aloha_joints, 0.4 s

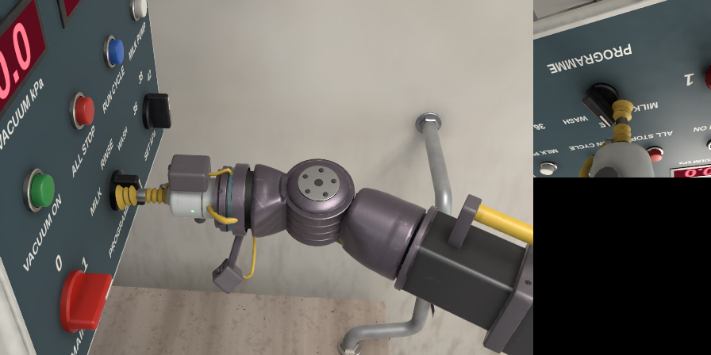R joints -21 97 46 67 74 -26 -72, 737 343 1266, 71 71 0, -71 71 0, 40. Torso joints 690. Camera 273 551 1680, 59 -51 -63, -65 -76 0
[-0.359, 1.701, 0.046, 0.067, 1.286, -0.446, -1.259, 1.00, 0.690]

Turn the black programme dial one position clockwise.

[-0.349, 1.710, 0.047, 0.068, 1.277, -0.456, -1.247, 1.00, 0.690]
